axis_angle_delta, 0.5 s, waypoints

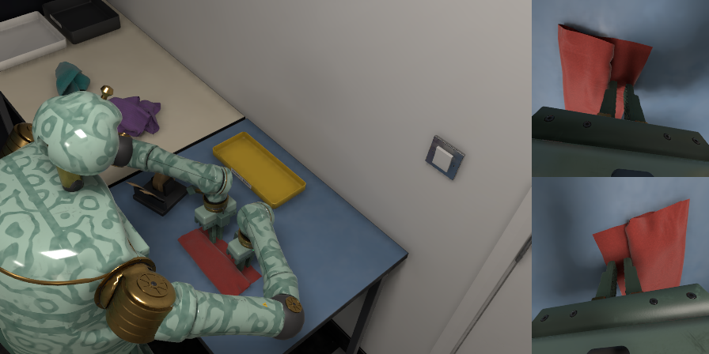R 442 -78 16, -9 9 -99, -100 -1 9, 13. L 435 43 18, -9 -11 -99, 100 1 -9, 13. Base. Camera -96 -734 1282, 46 51 -73, 78 -63 5

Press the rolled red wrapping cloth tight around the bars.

right position: 0.0 -0.1 -0.2
left position: 0.0 -0.1 -0.3
base: 0.0 0.0 0.0
